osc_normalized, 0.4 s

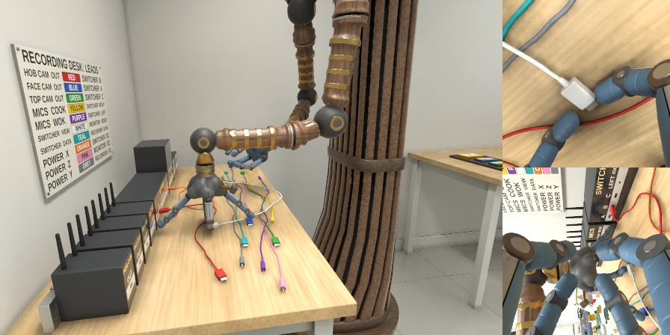R 438 -2 175, 85 50 -16, -45 55 -70, 38, tips 0 -29 179, 29 0 179, 0 29 179, -29 0 179. L 549 248 8, 0 0 -100, -8 100 0, 31, tips 0 25 163, 146 0 157, 0 -25 163, -151 0 152. Base. Camera 535 1171 436, -14 -96 -25, -99 15 -3

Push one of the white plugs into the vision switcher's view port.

[-0.002, 0.003, -0.002, 0.000, 0.000, 0.000, 0.61, 0.000, 0.000, 0.000, 0.000, 0.000, 0.000, 0.000, 0.000, 0.000, 0.000, 0.000, 0.000, 0.004, 0.003, -0.051, 0.000, 0.000, 0.000, 0.68, 0.000, 0.000, 0.000, 0.000, 0.000, 0.000, 0.000, 0.000, 0.000, 0.000, 0.000, 0.000, 0.000, 0.000, 0.000]
